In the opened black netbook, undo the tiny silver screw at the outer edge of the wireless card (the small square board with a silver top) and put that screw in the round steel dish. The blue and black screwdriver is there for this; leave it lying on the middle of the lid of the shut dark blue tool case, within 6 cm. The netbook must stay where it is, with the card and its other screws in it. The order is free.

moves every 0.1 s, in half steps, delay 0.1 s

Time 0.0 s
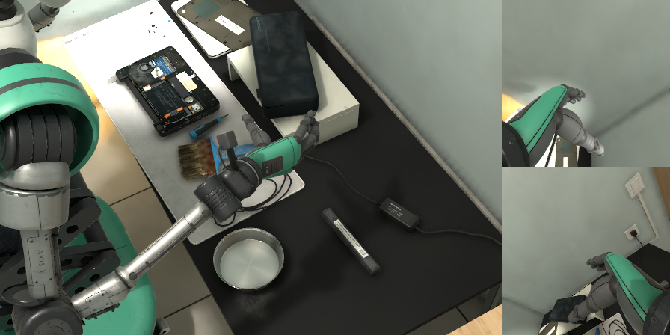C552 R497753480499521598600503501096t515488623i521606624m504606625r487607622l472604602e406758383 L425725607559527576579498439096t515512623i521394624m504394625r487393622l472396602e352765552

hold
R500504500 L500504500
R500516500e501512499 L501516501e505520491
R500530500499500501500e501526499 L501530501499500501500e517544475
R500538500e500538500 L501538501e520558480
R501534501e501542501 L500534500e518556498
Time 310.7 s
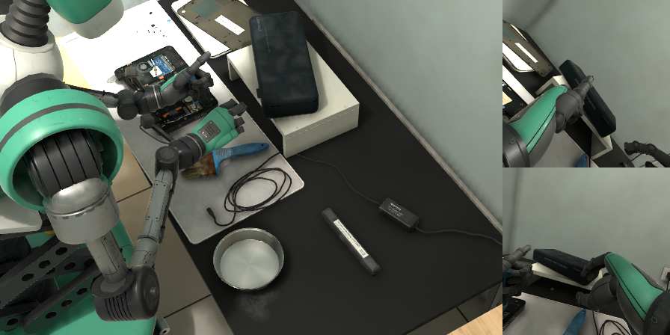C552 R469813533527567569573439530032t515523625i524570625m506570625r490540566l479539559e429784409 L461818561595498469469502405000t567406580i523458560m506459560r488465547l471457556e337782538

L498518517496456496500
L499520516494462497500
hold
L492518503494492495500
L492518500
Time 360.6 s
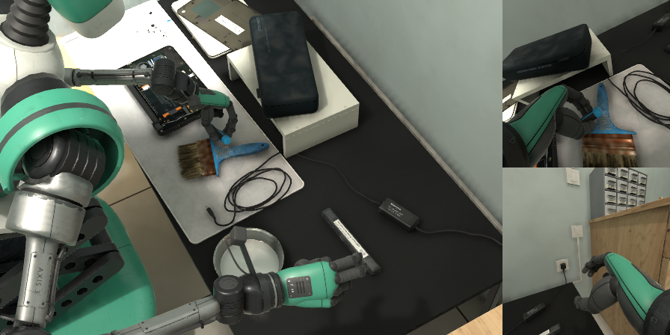C552 R523784423555557561583453470050t515515624i524579625m506579625r490541566l478539559e404747364 L461833541506596474416492447016t515469625i524438625m507439626r490458556l478459551e352784548

L515396519504508498500t501488497m499506497
L523398523508512497500t501487496i499506499m499507497
L530400530511518497500t501486495i499506498
L534404534512520495500t501485495i499507498m500508497
L543414542512522495500
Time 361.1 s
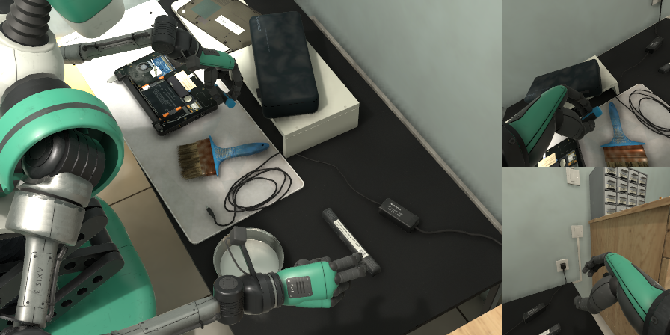C552 R523784423555557561583453470050t515515624i524579625m506579625r490541566l478539559e404747364 L468806548507598482410498457015t516469624i523437625m506439626r490457556l478459551e361781557

L554428551512522495500
L564450560512520495500
L572470567511520494500
L576486568511520494500
L576494568511518494500
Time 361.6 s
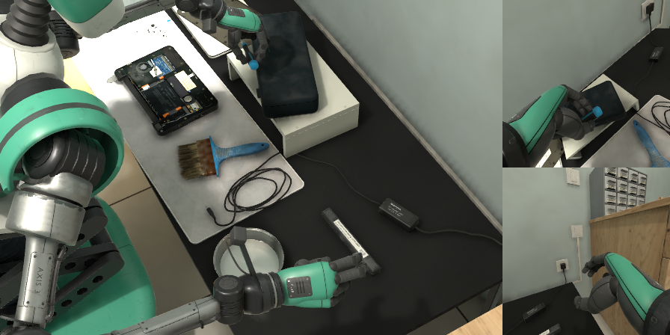C552 R523784423555557561583453470050t515515624i524579625m506579625r490541566l478539559e404747364 L485795565508599491403506476015t516468624i523437625m506439626r490457556l478459551e377774567

L569508561511514494500
L560522553510512495500
L540540533
L521554516503502497500
L509554505
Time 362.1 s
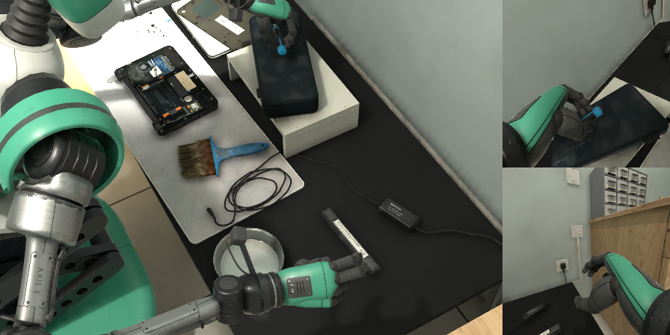C552 R523784423555557561583453470050t515515624i524579625m506579625r490541566l478539559e404747364 L499802576510599497401509486015t516468624i523437625m506439626r490457556l478459551e387770568

L506542503t501488497i499506499m500507497
L503524500t501489497i500505498m500506497
Lt501490497
hold
Li499504499
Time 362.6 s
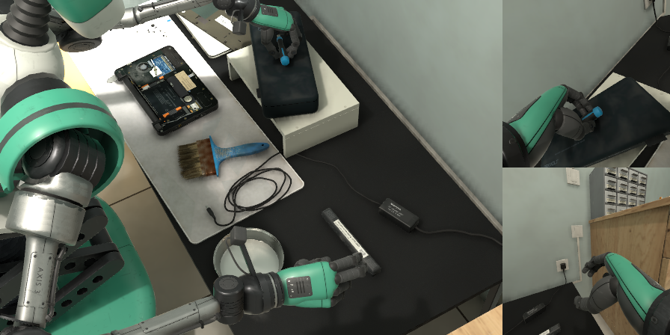C552 R523784423555557561583453470050t515515624i524579625m506579625r490541566l478539559e404747364 L500808577511599497402510485016t516469624i524438625m507439625r490457556l478459551e387771566

hold
hold
L500500500
L500504500
L500508500
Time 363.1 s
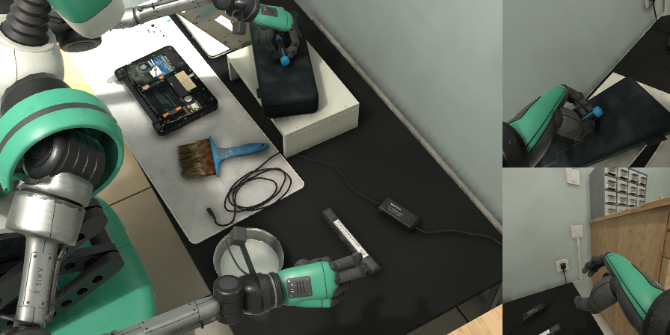C552 R523784423555557561583453470050t515515624i524579625m506579625r490541566l478539559e404747364 L500808577511599497402510485016t516469624i524437625m507439625r490457556l478459551e387772566

L500508500
L500508500
L500508500
L500508500
L500508500
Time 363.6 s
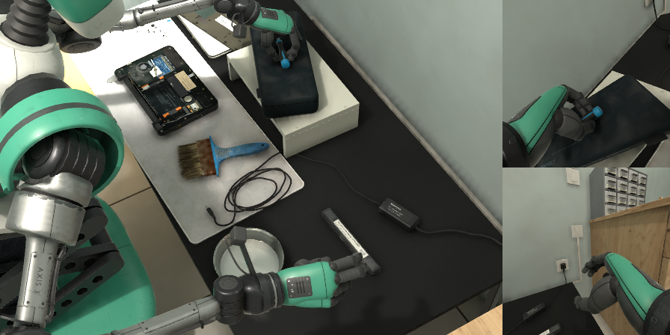C552 R523784423555557561583453470050t515515624i524579625m506579625r490541566l478539559e404747364 L500811577511599497402510485016t516469624i524437625m507439625r490457556l478459551e387772566

L500498500
Lt500488497i499505499
hold
hold
hold
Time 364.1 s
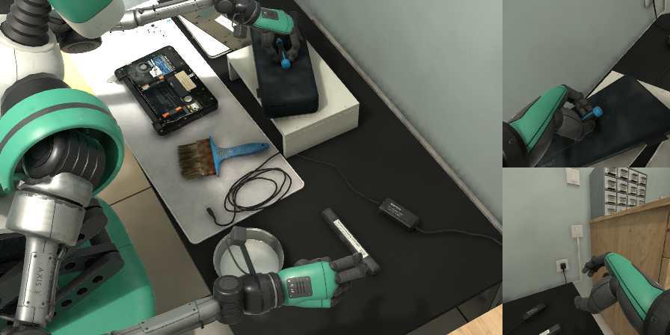C552 R523784423555557561583453470050t515515624i524579625m506579625r490541566l478539559e404747364 L500811577511599497402510485015t516469624i524437625m507439625r490457556l478459551e387772566

hold
L499500499t500490497
Lt500496499i500502499m500502499
Lt500501500i500499500m500499500
L499500501t500501500m500499500
Lt500502500i500498500m500498500
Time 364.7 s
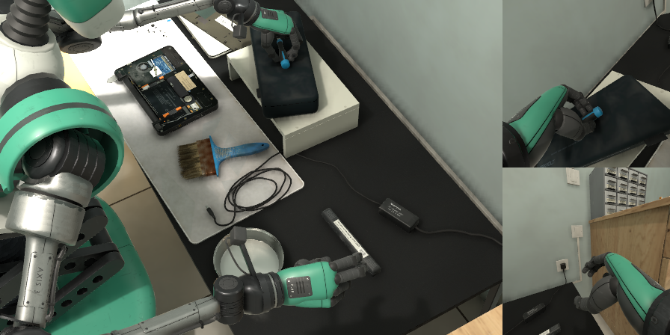C552 R523784423555557561583453470050t515515624i524579625m506579625r490541566l478539559e404747364 L500811577511599497402510485018t516470625i524436625m507437625r490457556l478459551e387772566

Lt500502500i500497500m500498500
Lt500505500i500495500m500495500
Lt500508500i500494500m500493500r500501502l501502503
Lt499509500i500496500r500502506l500502505
Lt499507500r500502504
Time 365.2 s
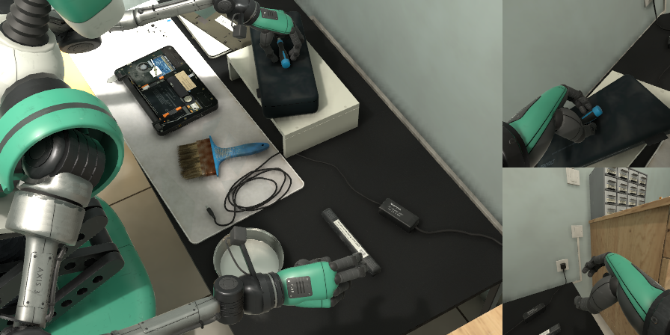C552 R523784423555557561583453470050t515515624i524579625m506579625r490541566l478539559e404747364 L500810577511599497402510485031t516476624i524430625m507430625r490458558l479460554e387772566

Lt499505500r500501506
Lr500501505l501500502
hold
Lt499502500r500500502l501500502
Lt499501500r500500501l500500502
L500498500
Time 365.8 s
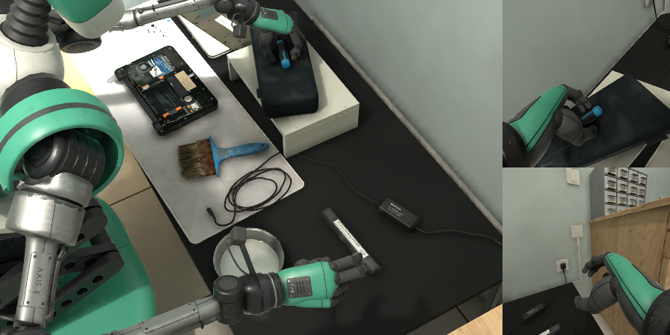C552 R523784423555557561583453470050t515515624i524579625m506579625r490541566l478539559e404747364 L500810577510599497402510485035t515479624i524429625m507429625r490460565l479461558e387772566

L499478499t499500501
L497452500
L486436501t500498500
L469434499t500497500
L462440498
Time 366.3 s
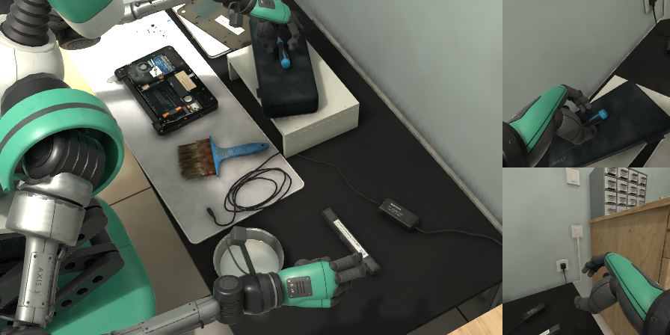C552 R523784423555557561583453470050t515515624i524579625m506579625r490541566l478539559e404747364 L496799577511599497402510485034t515478625i524429625m507429625r490460566l478461559e385771569

L460450499t500499500
L466460499
L473470497
L484482499
hold
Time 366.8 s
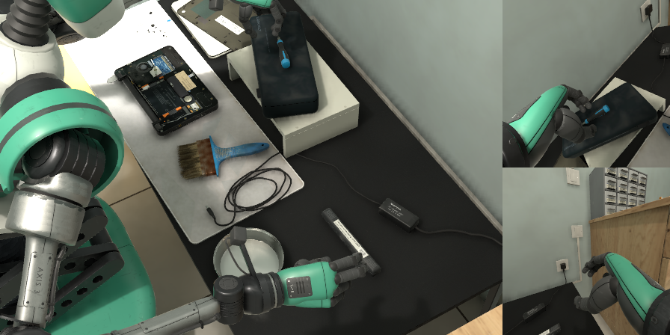C552 R523784423555557561583453470050t515515624i524579625m506579625r490541566l478539559e404747364 L488789576511599497402510485033t515477625i524429625m507429625r490460566l478461559e379770572

hold
L500498500
Lt500502500i499496501m499502499
Lt500512501i498486502m498515490
L500500500t500524501i496476501m499522474
Lt501527500i496472498m500523457
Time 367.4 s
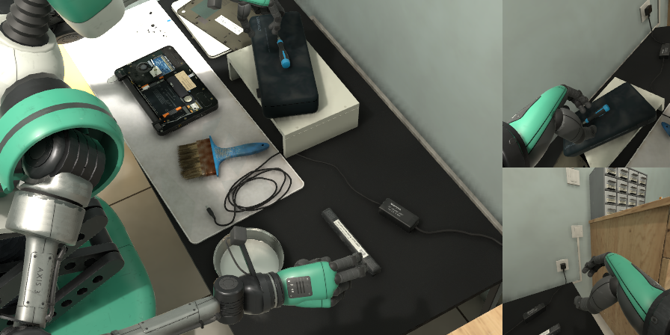C552 R523784423555557561583453470050t515515624i524579625m506579625r490541566l478539559e404747364 L488789576511599497402510485040t515484625i522420627m505439619r490460566l478461559e379770572

Lt500523497i494480496m502512466
Lt500513497i495490497m501502480
Lm500501492
Lm500500495
hold
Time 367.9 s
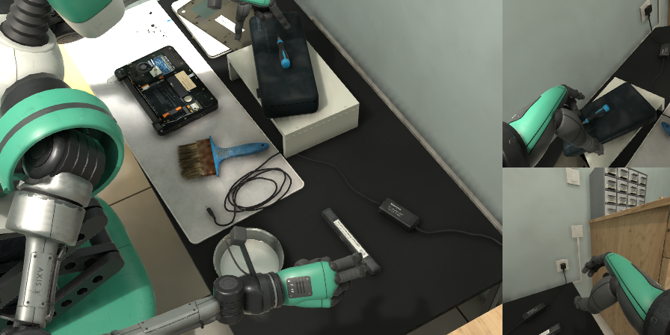C552 R523784423555557561583453470050t515515624i524579625m506579625r490541566l478539559e404747364 L488789576511599497402510485071t515512623i515395624m506456576r490460566l478461559e379770572

hold
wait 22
L496500499t500498501i500501500
L471508496500490500500t500489502i500506502
L447520493501478501500t501485501i500511501
L429528490504470501500t500487499i500515499
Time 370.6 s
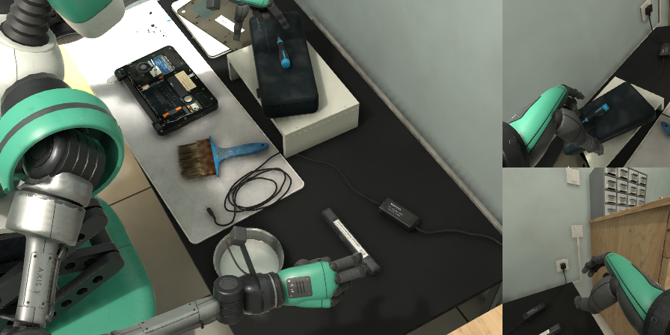C552 R523785423555557561583453470050t515515624i524579625m506579625r490541566l478539559e404747364 L484791576511599497402510480063t515505625i515398625m506456574r490460566l478461559e374772571

L421530489504468501500t500491494i500511496
L420534487503468503500t500490487i500510488
L423536487503468503500t501489484i501512484
L427546486503474503500t501491488i501511487
L431556487503480503500t501489494i501510494
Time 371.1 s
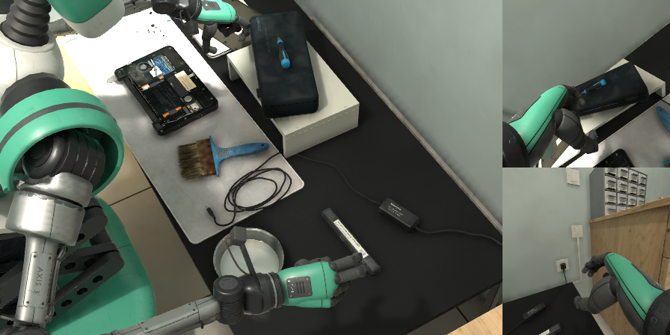C552 R523784423555557561583453470050t515515624i524579625m506579625r490541566l478539559e404747364 L464799573510599504412510454032t516486610i516422611m506456574r490460566l478461559e354777564

L440564489501488501500t501490498i501509499
L448570489501494501500t501488499i501512500
L455574487i502511500
L460576488i501505500e454492480
L463578491500500500500t500496500i500504500e461492481
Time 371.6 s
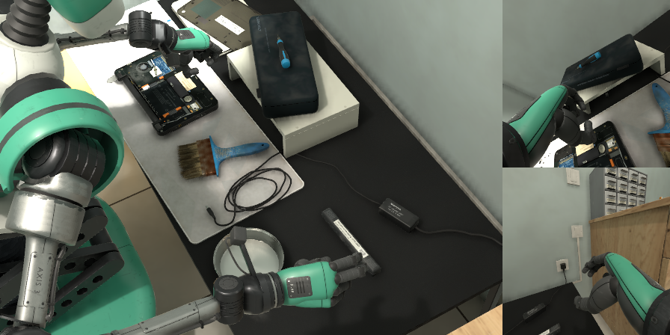C552 R523784423555557561583453470050t515515624i524579625m506579625r490541566l478539559e404747364 L450817570509599506416510447008t517471606i518438608m506456574r490460566l478461559e338776557

L467578492t500499500i500501499e471498479
L481574494t500503499i501505498m500500499r500500499e486504480
L493564496t500501500i500501500m500501500r500500501
L499552499t500498500m500500501
L499540499t501496499i500501499m500500499r500500499
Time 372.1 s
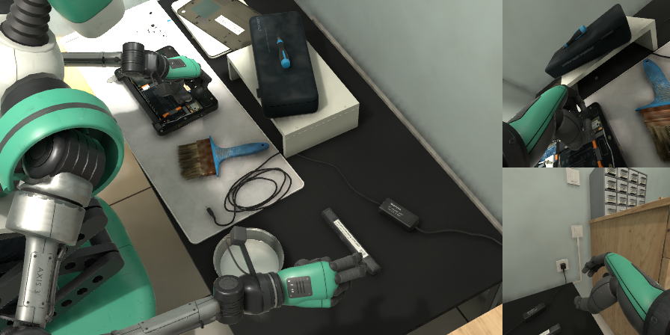C552 R523784423555557561583453470050t515515624i524579625m506579625r490541566l478539559e404747364 L444837568509599505416510447006t517470606i518441607m506457574r490460566l478461559e335777552

L501522501t500499500i500500501m500499500r500500499
Lt500499500i500501500
Lt500497499i500503499m500500499r500500499l501500499
Lt500498501i500499500m500500501r500500501l501500501
Lt500499501l500500501
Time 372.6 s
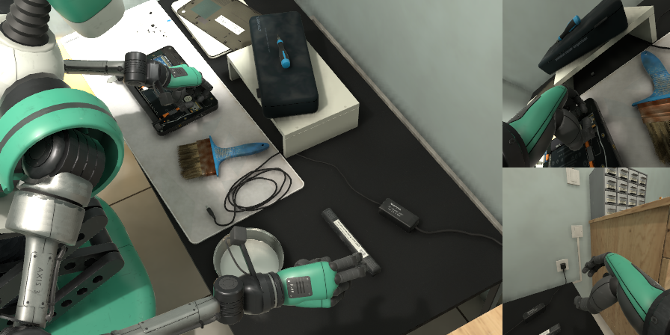C552 R523784423555557561583453470050t515515624i524579625m506579625r490541566l478539559e404747364 L444841568509599505416510447001t518466605i518442607m506456573r490460565l479461559e336777551

Li500498501m500500501
hold
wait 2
L497508503500498500500
L495518506
L496520504
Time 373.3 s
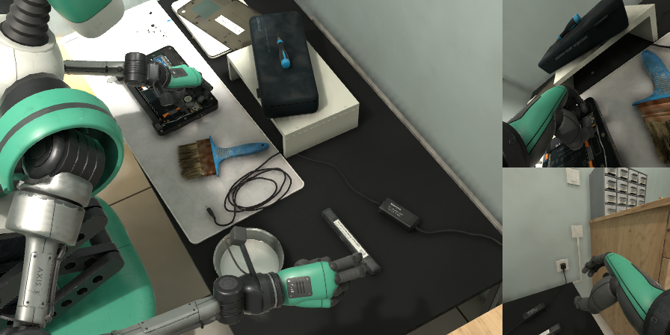C552 R523784423555557561583453470050t515515624i524579625m506579625r490541566l478539559e404747364 L444843569508599505416510447002t518465607i518440608m506456574r490460566l478461560e336778550

L499514501
L500508500
L500504500
L500502500
hold
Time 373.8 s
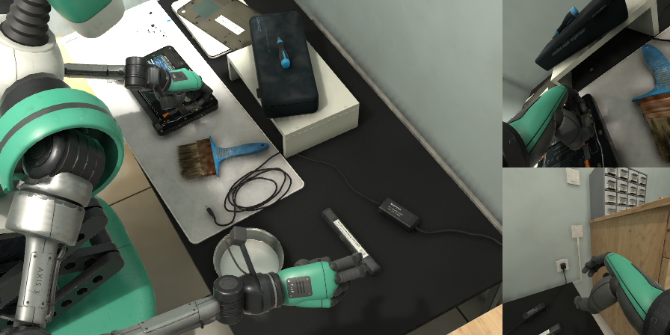C552 R523784423555557561583453470050t515515624i524579625m506579625r490541566l478539559e404747364 L444845569509599505416510447002t518465607i518440608m506456574r490460566l478461560e336778550

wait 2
L500500500
L500502500
L500504500
L500504500
L500504500
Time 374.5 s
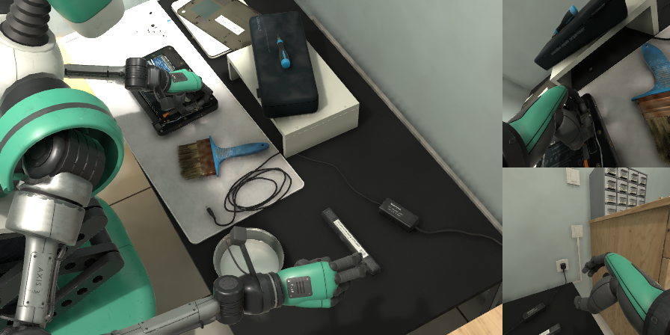C552 R523784423555557561583453470050t515515624i524579625m506579625r490541566l478539559e404747364 L444846569509599505416510447002t518465607i518440608m506456574r490460566l478461560e336778550

L500504500
L500504500
L500504500
L500500500
Lt500501500
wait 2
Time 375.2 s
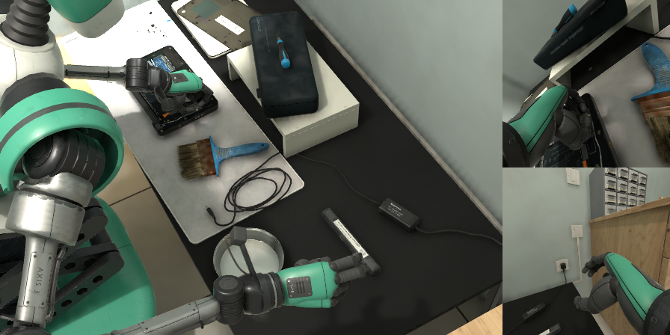C552 R523784423555557561583453470050t515515624i524579625m506579625r490541566l478539559e404747364 L444846569509599505416510447002t518465606i518440608m506456574r490460566l478461560e337779549

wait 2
Lt500499501i500502500
L500500497t500496501i500505500
L500502497i500505500
Lt500497500i501505500
L500502500i501505500
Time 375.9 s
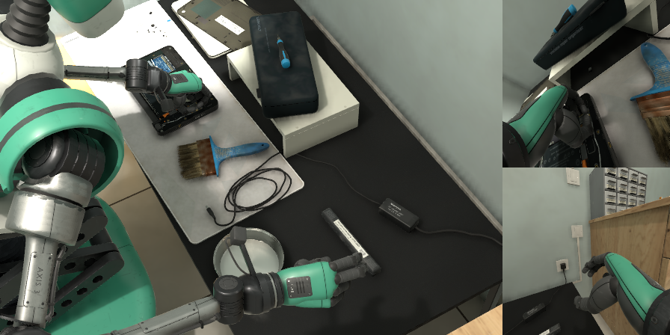C552 R523784423555557561583453470050t515515624i524579625m506579625r490541566l478539559e404747364 L444846568509599505416510447000t518461606i519445608m506457574r490460566l478461560e337779549

Lt500499500
Lt500497500i500500499
Lt500496500
Lt500499499i500503498
Lt501499498i501506497m500500498r500500498l501500498
Li501506498m500500497r500500497
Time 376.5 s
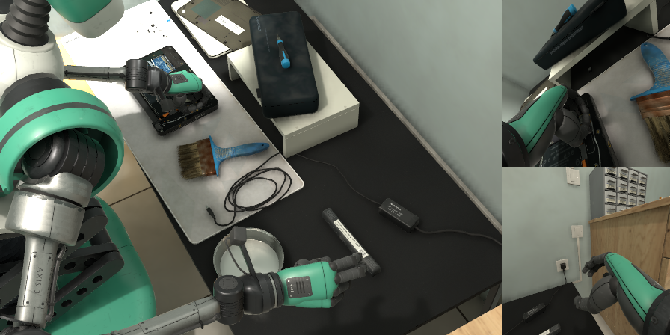C552 R523784423555557561583453470050t515515624i524579625m506579625r490541566l478539559e404747364 L444847569509599505416510447000t518459606i519447607m506456574r490460566l479461559e337779549

Lm500500497r500500497l501500497
Lt500498499m500500497r500500497
Li500503499m500500497l500500498
Lr500499498l500499498
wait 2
L499500499
hold
L499498499
hold
